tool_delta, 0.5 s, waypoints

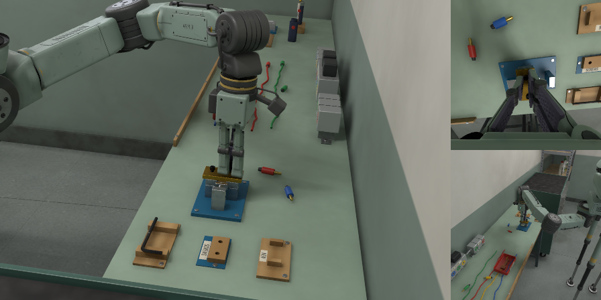R 40 470 901, 0 100 0, -26 0 -96, 8. Base. Camera 543, 3 44 90, 100 -6 0

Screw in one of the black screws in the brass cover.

R500500500500500500506 B500500500
